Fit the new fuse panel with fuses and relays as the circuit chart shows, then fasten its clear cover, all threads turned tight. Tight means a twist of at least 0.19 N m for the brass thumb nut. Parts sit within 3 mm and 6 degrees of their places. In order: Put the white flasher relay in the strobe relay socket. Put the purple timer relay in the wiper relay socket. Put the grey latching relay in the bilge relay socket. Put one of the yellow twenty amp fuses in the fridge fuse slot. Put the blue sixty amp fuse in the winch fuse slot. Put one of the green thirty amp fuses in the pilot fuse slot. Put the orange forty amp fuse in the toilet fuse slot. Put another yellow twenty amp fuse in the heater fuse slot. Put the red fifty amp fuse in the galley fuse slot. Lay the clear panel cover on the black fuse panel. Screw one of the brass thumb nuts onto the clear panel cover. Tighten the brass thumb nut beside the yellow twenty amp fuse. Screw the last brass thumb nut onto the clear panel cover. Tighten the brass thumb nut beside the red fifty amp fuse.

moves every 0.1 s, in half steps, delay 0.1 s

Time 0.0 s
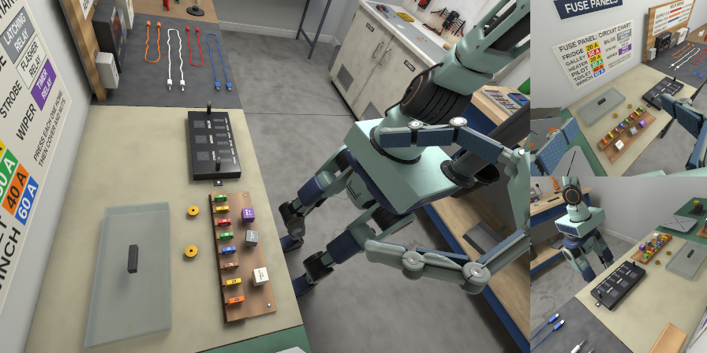C550 R540546291423554533531488594138e606476348

hold
B495499500
B482498500
B466496500
B457495500
B458495500
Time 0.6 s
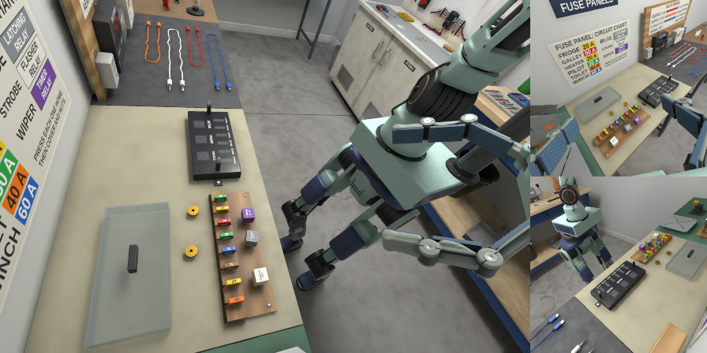C550 R549547295423554533532488594138e612476351

B470496500
B487498500
hold
hold
hold
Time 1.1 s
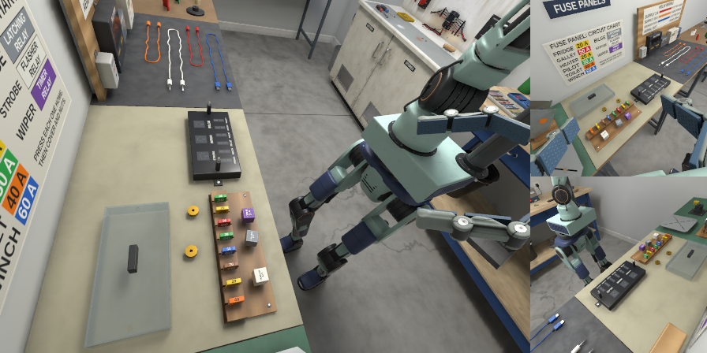C550 R558547301422554533531488594138e623476358

hold
hold
hold
R494518497498496500500
R487538494498492498460
R475564491497486496460
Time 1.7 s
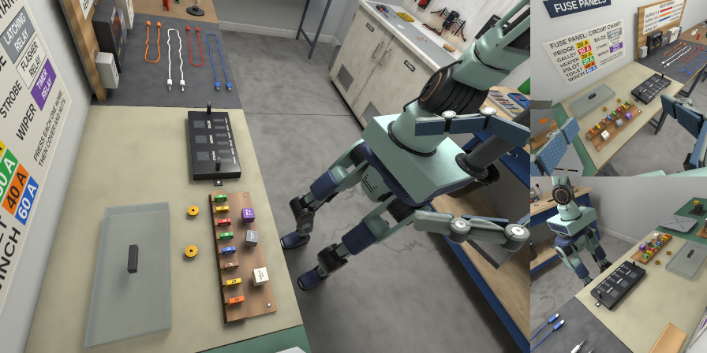C550 R557548300422554532530488595138e623476358

R469582488495480495460
R467592488495478495460
R466596486495478493460
R464600485495476493460
R464596485493476493461
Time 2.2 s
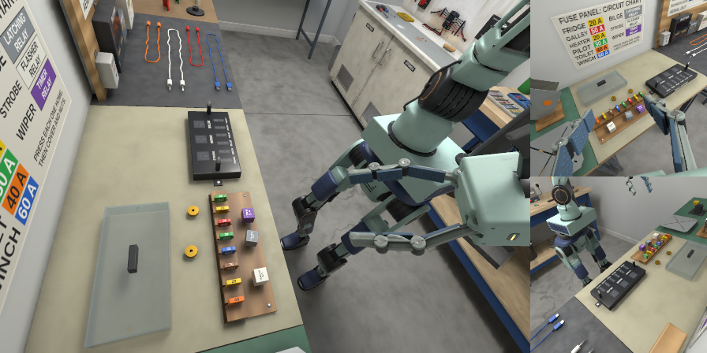C550 R549570297420558516514491599083e619478355

R464598485493476493500
R464598485493478495500
R464598485493476495500
R466596486495476493500
R468594486495478493500
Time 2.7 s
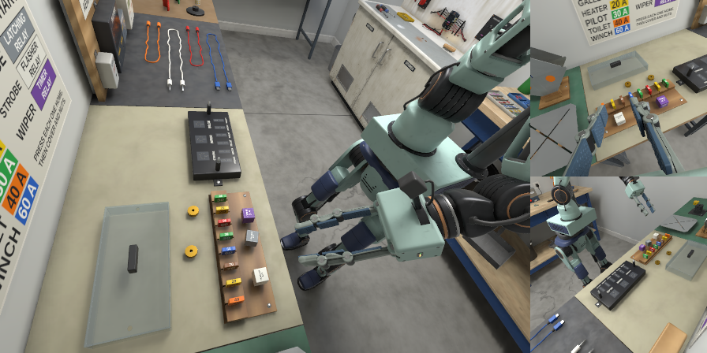C550 R539596294422562496492496600044e611483346

R469588486495482495500
R475570489496488498500
R481548492
R491524495498498500500
hold
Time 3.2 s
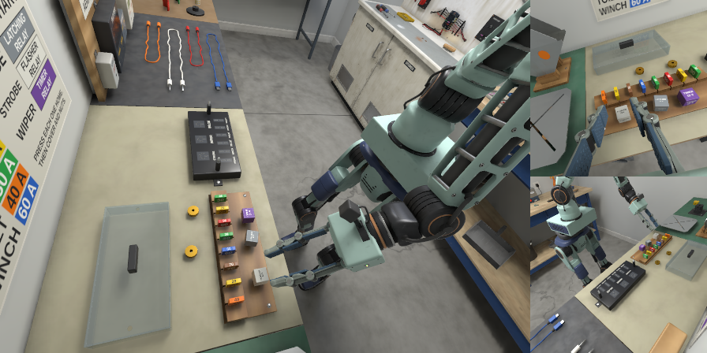C550 R532617291426565485479499598044e600493336

hold
hold
hold
R498500500
hold
hold
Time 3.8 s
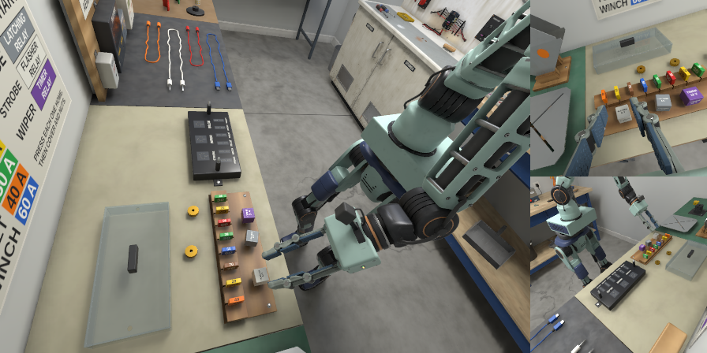C550 R532618291426565484479500598044e599493335

hold
R500514504500496500500
R499530506500492500500
R490542503
R480542496
R479536493500498500500
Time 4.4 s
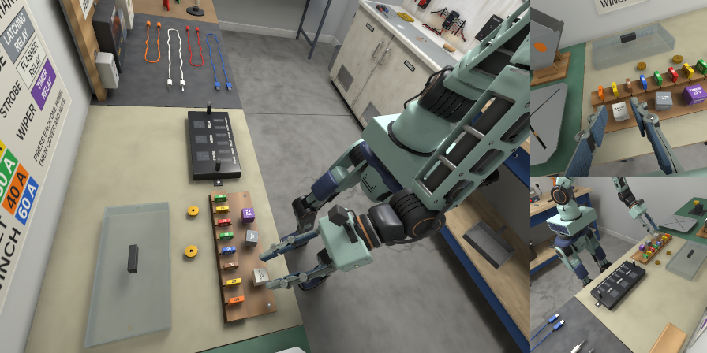C550 R531624292426565481476500597044e596497333

R482526496
R490514499
hold
hold
R502498498500500500460
R500500498500500500460
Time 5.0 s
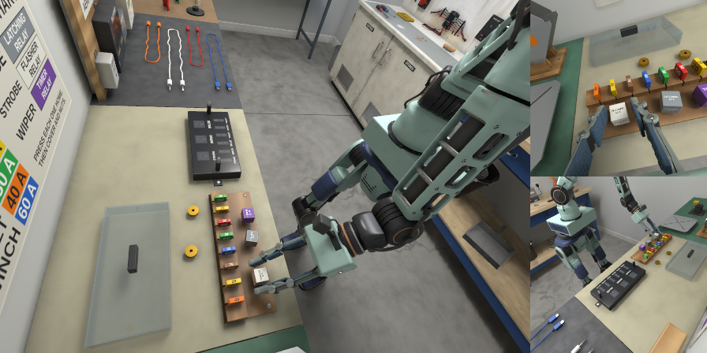C550 R527629291426565481475500597044e591502330

R500500500500500500460
R500500502500500500461
R500500500
hold
hold
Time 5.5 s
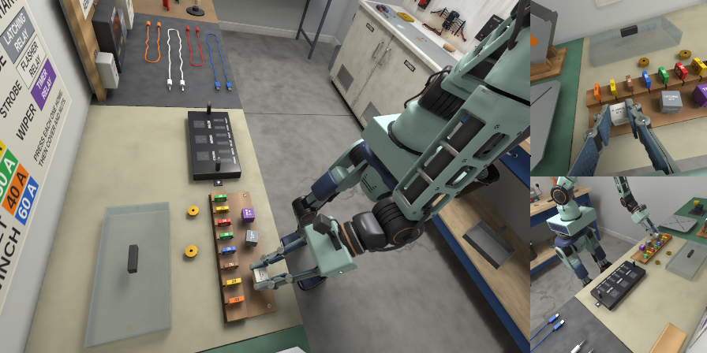C550 R527629291426565481475500597027e591502330

hold
hold
hold
R500474500
R500446502
R497420510
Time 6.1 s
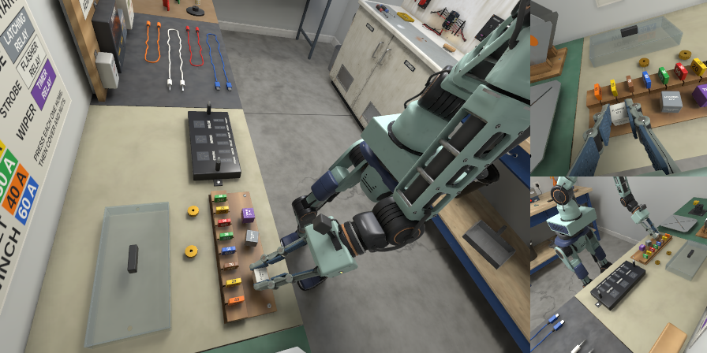C550 R527628291426565481475500597026e592500331

R487412521
R470432547
R456460577500502500500
R446484592
R446496592
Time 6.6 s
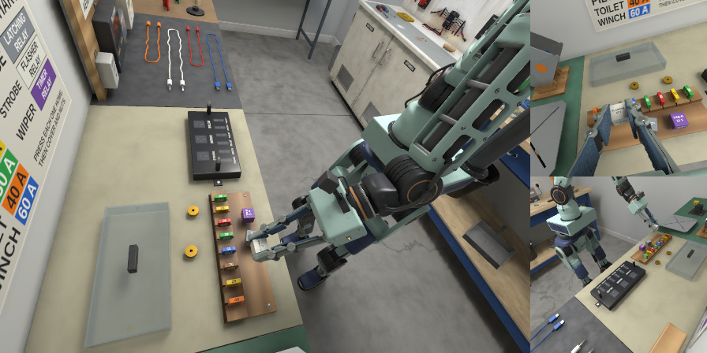C550 R522609301427565481475500597026e599487347

R446500594
R446500596
R444500594
R446500592500502500500
R456500577e470500559
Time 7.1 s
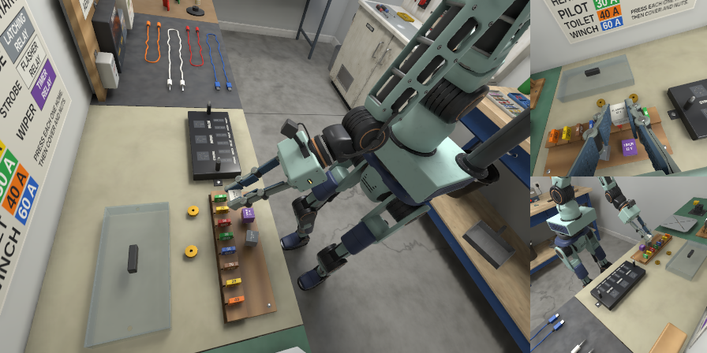C550 R508609328426565481475500597026e591485361

R464500566e467502566
R466500560e466506580
R464500560e464510598
R462500564498500500500e468516609
R461498568e476520612
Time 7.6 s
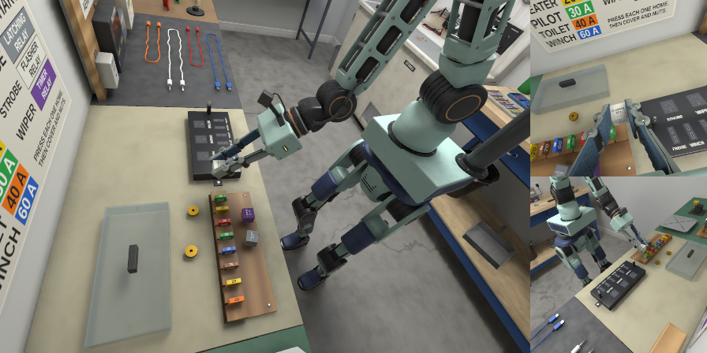C550 R498609346426565482476499597026e583486381

R456500577e481528621
R451504587e484538625
R458522575e478550612
R476546549500502500500e466562591
R489554523e462562562
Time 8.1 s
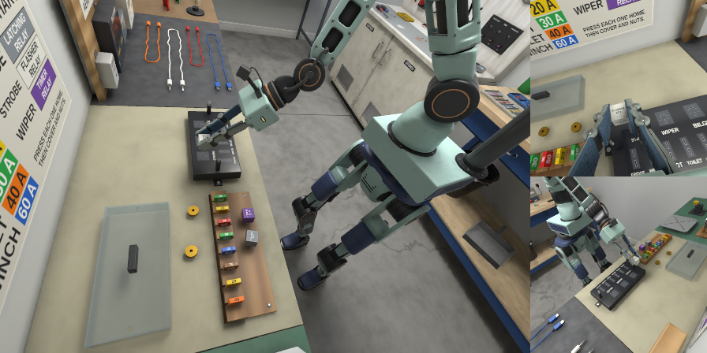C550 R487611367427566481476500597026e578495412

R495546507e469550538
R500526502e483528520
R502510500e495510505
hold
hold
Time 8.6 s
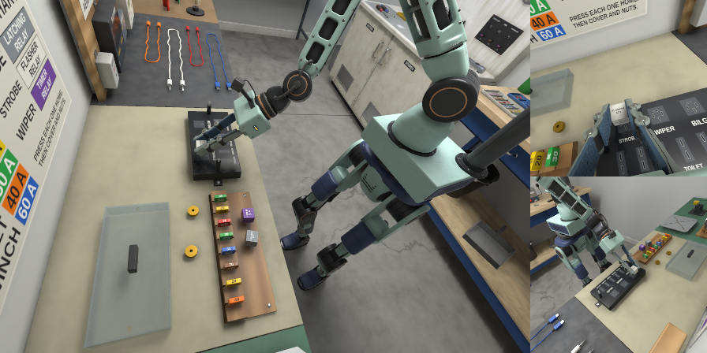C550 R485621369426565482477500597026e572506422

hold
R502502502
R503506504
R505508507e498512518
R503510504
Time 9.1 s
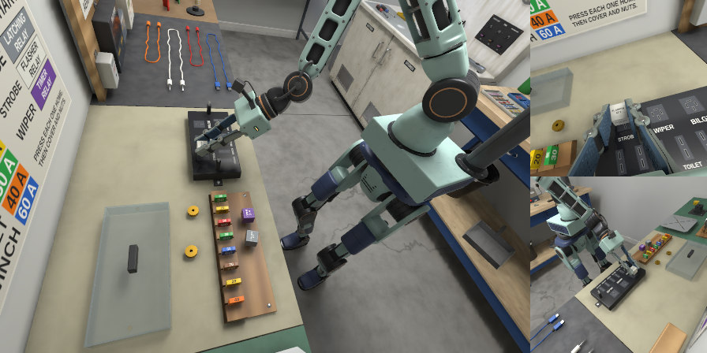C550 R486621370426565482477500597026e572506422

R502512502
R500510498
R500510498e495516511
R500512500
R500512502
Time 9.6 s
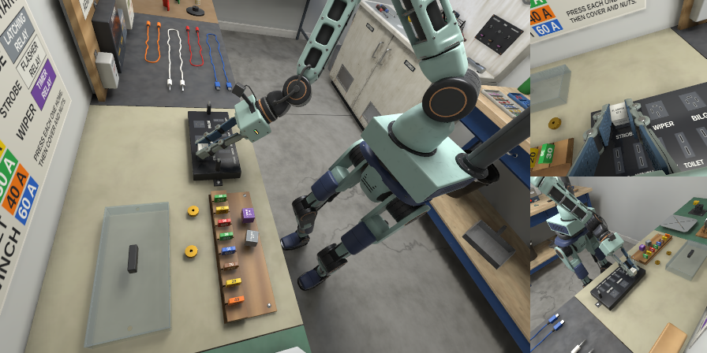C550 R486624370426565483477500597026e570510425

R500512500
R500516500e494520513
R500518500
R500522500
R500526500e490524513
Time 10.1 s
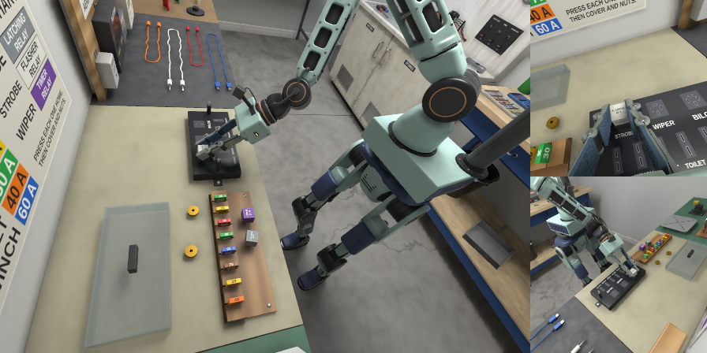C550 R486625370426564482476500597026e569513428

R500528500e490526515
R500526500e490524513
R500530500e490528513
R500536502
R496504500500500498500
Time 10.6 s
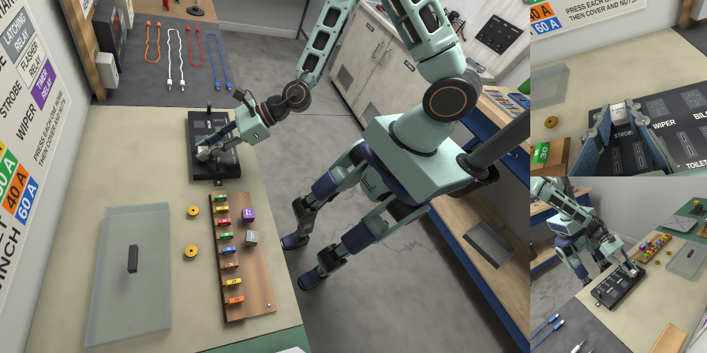C550 R486627370425564482476499597026e569516431

R498504500
hold
hold
hold
hold
R500500500500500500500
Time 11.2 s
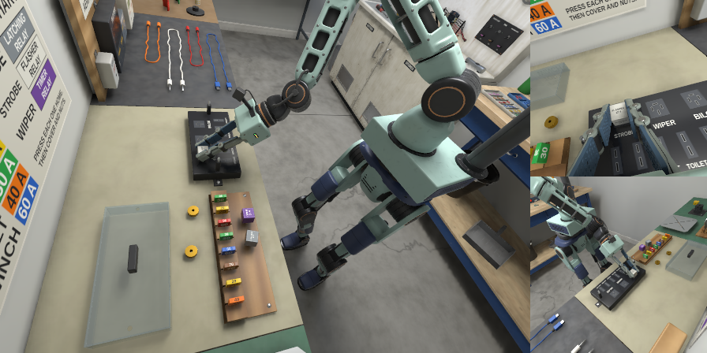C550 R486627370425564482476499597026e569516431

hold
hold
hold
hold
R500500500500500500514
hold
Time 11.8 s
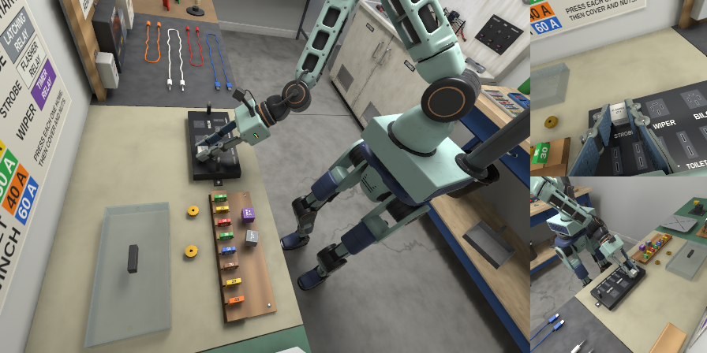C550 R486627370425564482476499597027e569516431

hold
hold
R502492500500500498500e508494503
R506478503499500496500e519486510
R514456500498500498503e530476516
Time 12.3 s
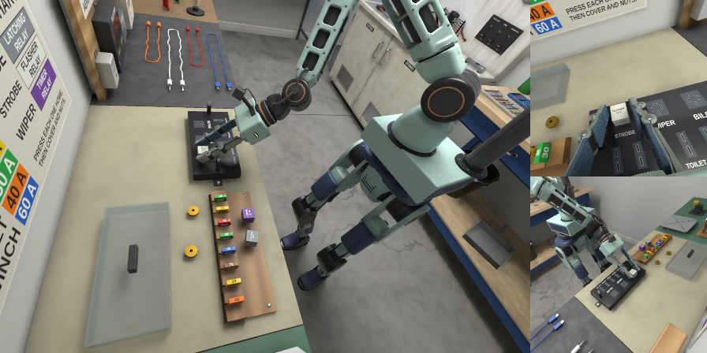C550 R486625370426565482476499597041e570515431

R525438491e541460509
R540442471e534452486
R555468446500502498500e510464467
R565488430e489478458
R568498426500502498500e480488453
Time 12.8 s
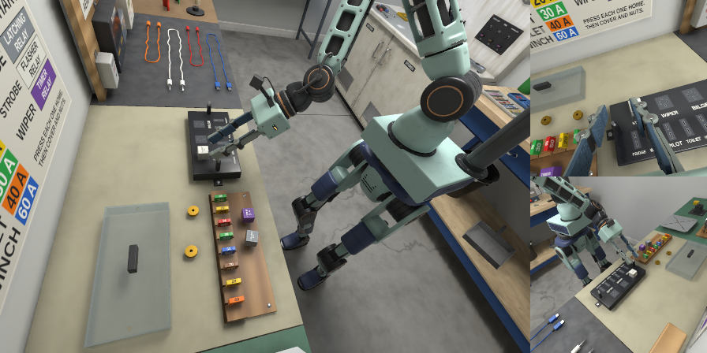C550 R497613362427566483477500597044e577506429

R568500426500502496500e476492449
R566500428e475494444
R568498426500502498500e471494440
R567498428500502498500e475490426
R563508429500502496500e474496420
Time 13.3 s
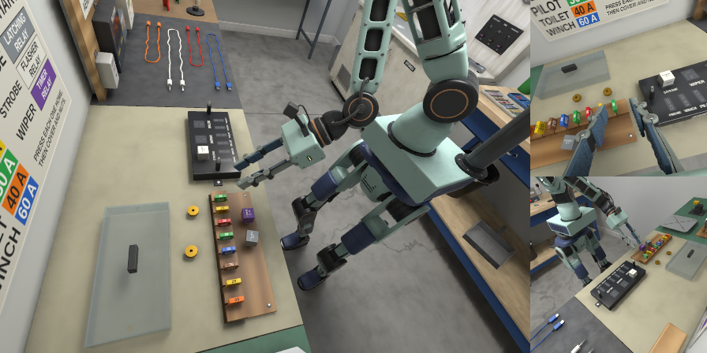C550 R515613341428567484479501598044e570503415

R555520434e463516425
R536532450e457534444
R516538472e460540465
R501532488e472532484
R498516498
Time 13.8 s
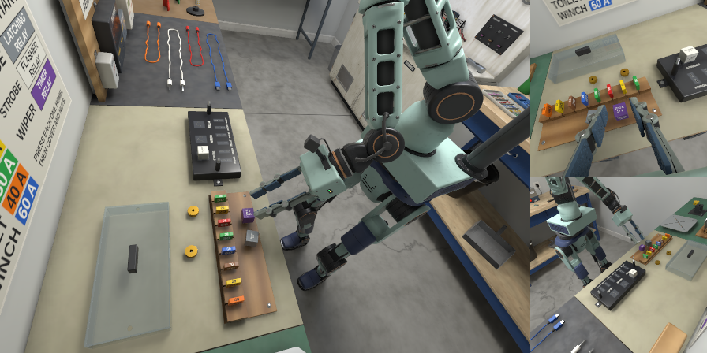C550 R524620328428568485480501598044e560508398

hold
hold
hold
R494512497
R488524497502500502500
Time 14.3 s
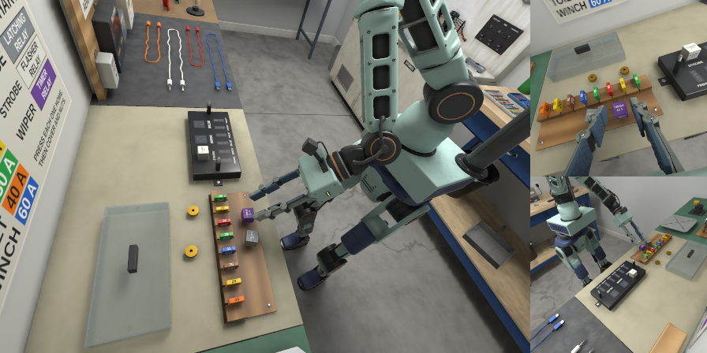C550 R524621328429568484480501598044e559510398

R483532494
R483534494
R484528496
R488520497
R494510499
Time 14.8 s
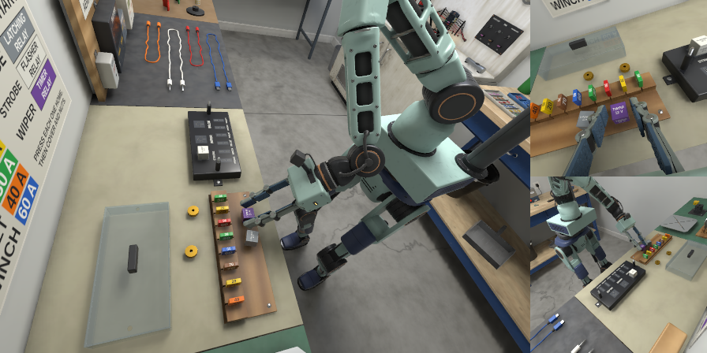C550 R520629327428568485480500598044e553518395

Re497508506
hold
hold
R500500500
R500500500500500500460
R500500500500500500460
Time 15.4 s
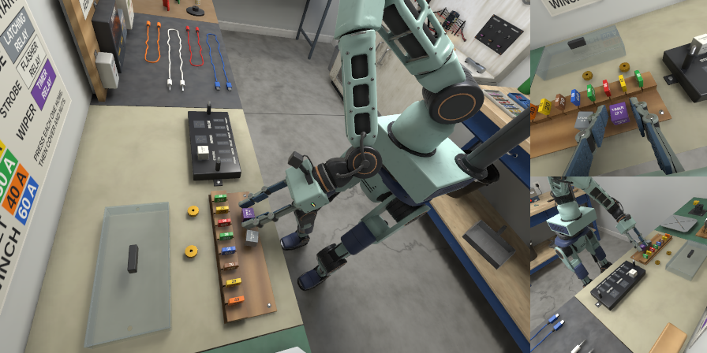C550 R519630327428568485480500598044e553519395

R500500500500500500460
R500500500500500500462
hold
hold
hold
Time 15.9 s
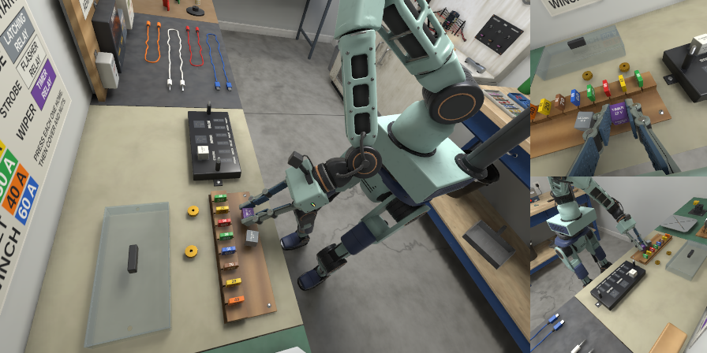C550 R519630327428568485480500598027e553519395

hold
hold
hold
R500478500
R500450500
R497424506e550428522
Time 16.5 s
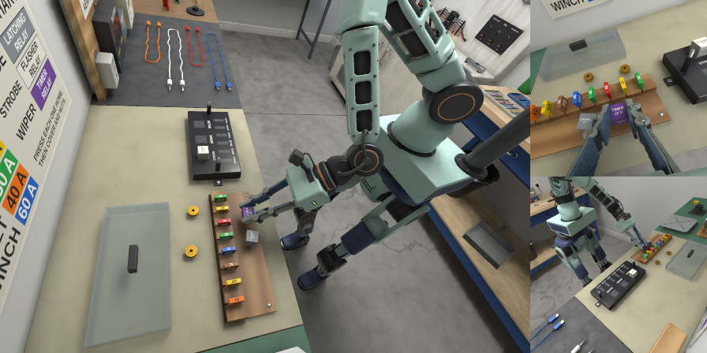C550 R519626327428568485480500598026e554518396

R490414515e564420534
R473430541500498500500e568430551
R456456565e562452566
R443478582e549476573
R441494585500498502500
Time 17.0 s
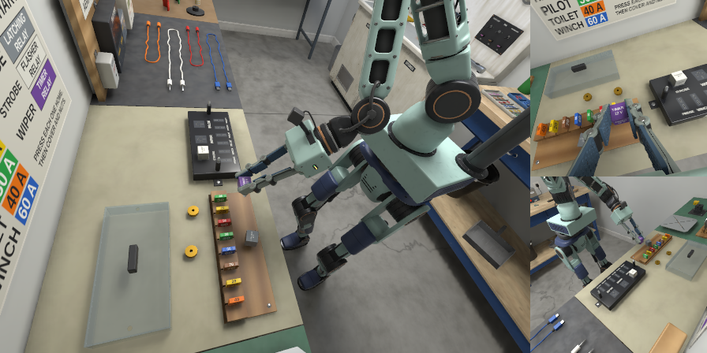C550 R513609337428568485479500598026e570500406

R441500587
R440500589
R443498586500500500500
R443500586500498500500e528508552
R443500588e524514551
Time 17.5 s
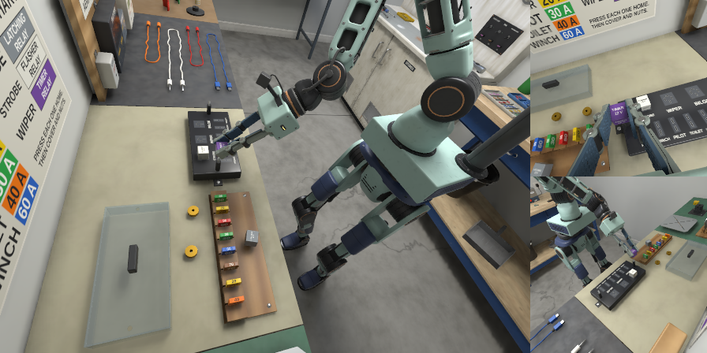C550 R497609361428568484477500597026e580498422

R443502588
R443504584500498502500
R450514576e505530543
R465534554e490550549
R482552528e478564548
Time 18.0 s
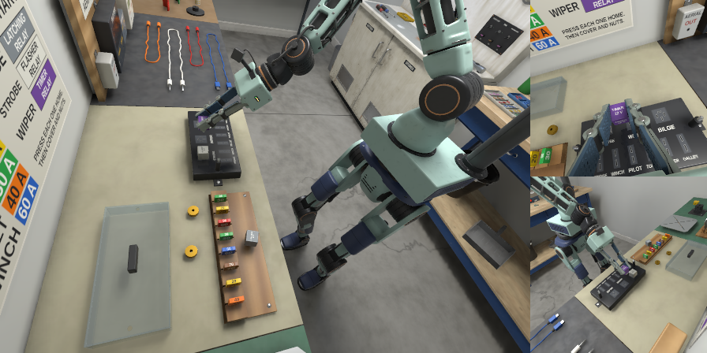C550 R483611384428567482476500597026e584503434

R493552509e477564541
R500538502e486554534
R502520500e494530519
Re497510506
R500500498
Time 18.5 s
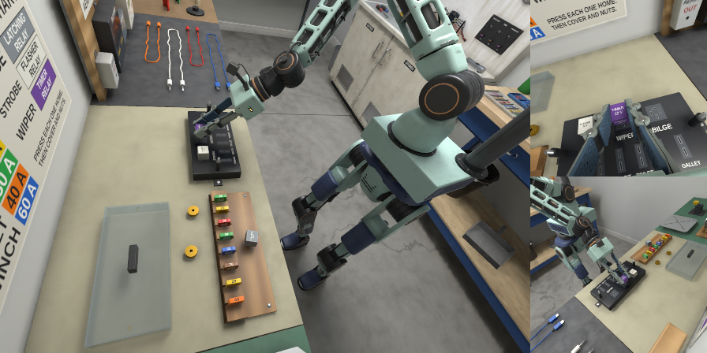C550 R482621386428567482476500597026e580518444

R500500498500500498500
hold
hold
hold
R500504502e501510508
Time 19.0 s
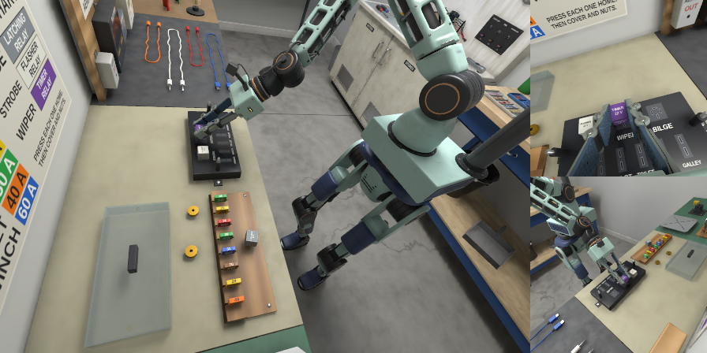C550 R482621386429568482476500597026e580517444

R502508502
R502510502
R502510500
R500512500
R500512500
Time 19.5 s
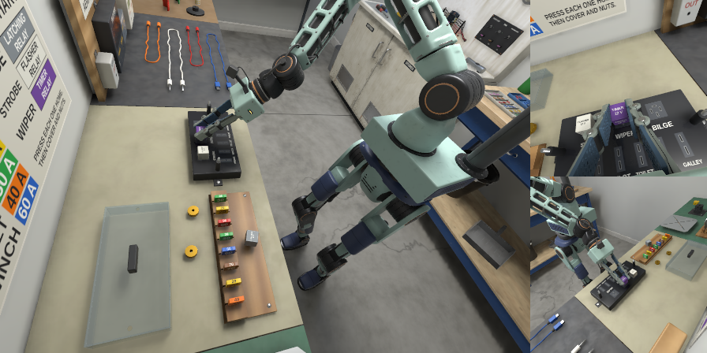C550 R482624386428568482476500597026e580520445

R500510500
R500514500
R500518500
R500522500
R498524502500500498500
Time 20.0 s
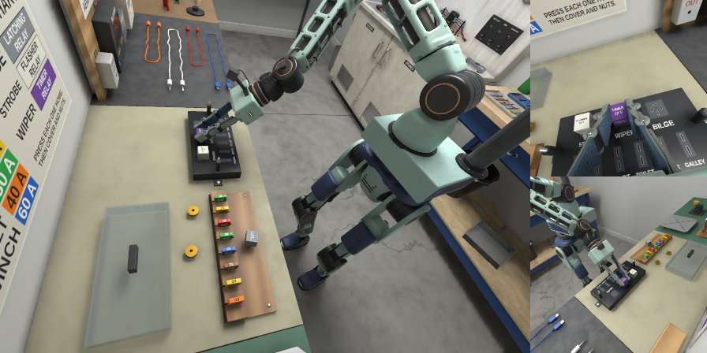C550 R483625386428567482476499597026e579522446

R498528502e495530511
R498532502e496536518
R498536502e494538515
R498540502
R496500500500500498500
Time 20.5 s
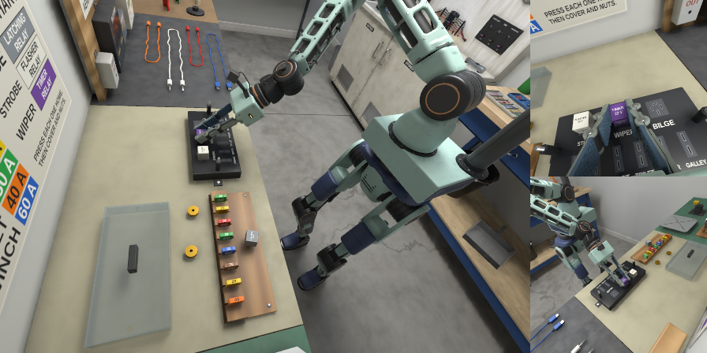C550 R482626386427566482475499597027e580527449

hold
R498496500
hold
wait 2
R500500500500500500500
hold
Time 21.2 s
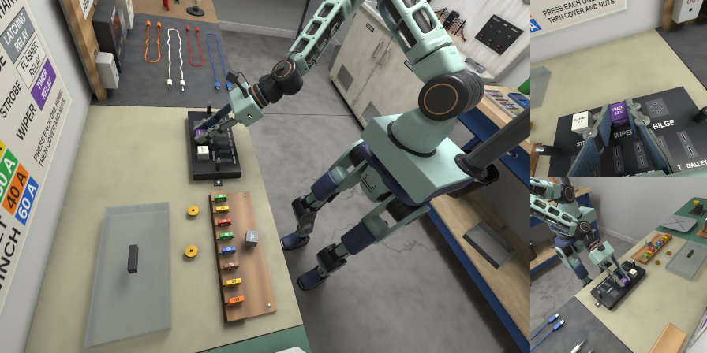C550 R482626386428567482475499597026e580526449

hold
hold
R500500500500500500514
hold
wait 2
R502496500
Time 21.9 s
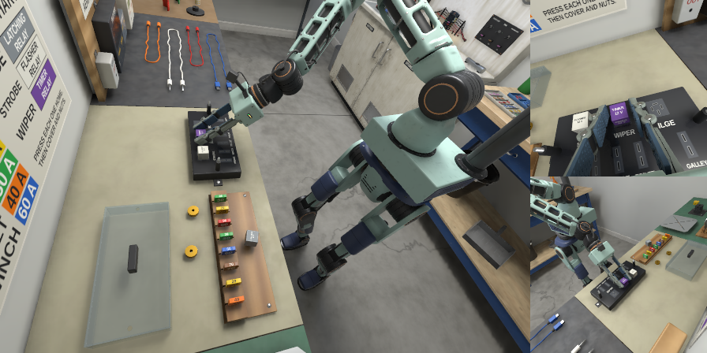C550 R482626386428567482475499597040e580526449

R506476503500500498500
R510454499500502498503
R524440483
R537438462500504500500
R548460437500508500500
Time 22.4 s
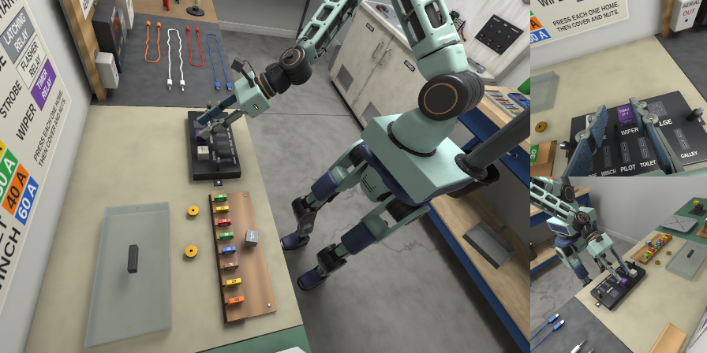C550 R486616384428567483477499597043e583516445

R555486416500512500500
R556500408500512500500e451506458
R558502406500512500500e444510449
R558502408500512500500e438510434
R558500408500512500500e438508420
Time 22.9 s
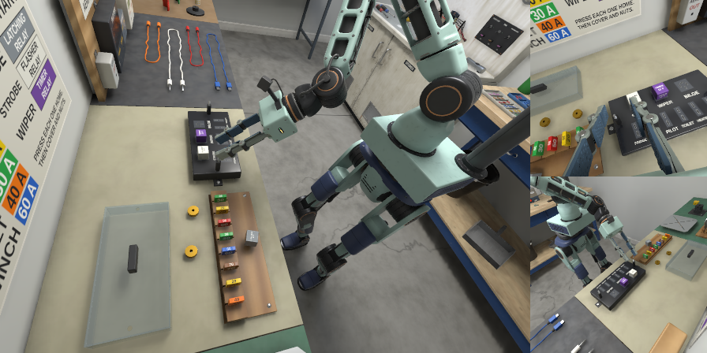C550 R501613361426567491487500599043e576512434

R558500406500512500500e437510407
R556500410500512500500e442516400
R558502408500512500500e445520388
R558502408502512500500e452520381
R556500406502514500500e459522378
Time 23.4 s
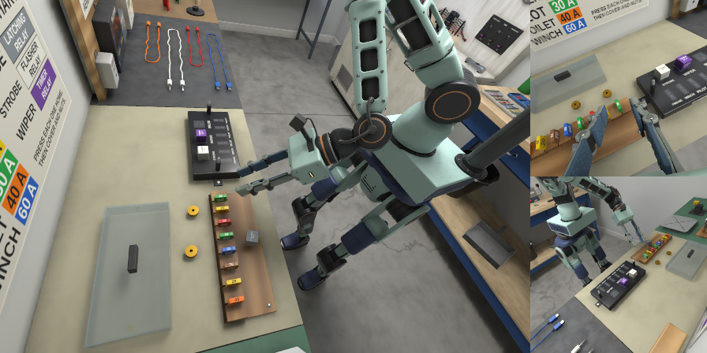C550 R515613335425566499499500600044e559515410

R556502408500512500500e471526379
R551514412500510500500e479534380
R541526427500510500500e483540395
R520538454e487540430
R502540480e490532467
